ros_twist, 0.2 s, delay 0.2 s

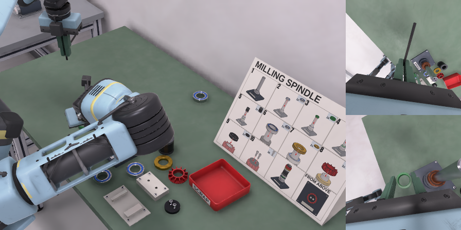R 441 48 137, 17 62 -77, 97 -26 0, 41. L 496 216 272, 1 0 -100, 66 -75 1, 4. Base. Camera -7 -895 1006, 49 59 -64, 77 -64 1

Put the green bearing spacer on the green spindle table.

right_twist: {linear: {x: -0.023, y: 0.005, z: -0.220}, angular: {x: 0.00, y: 0.00, z: 0.00}}
right_gripper: {position: 0.001}
left_twist: {linear: {x: 0.000, y: 0.000, z: 0.000}, angular: {x: 0.00, y: 0.00, z: 0.00}}
left_gripper: {position: 0.000}
cmd_vel: {linear: {x: 0.000, y: 0.000}, angular: {z: 0.00}}
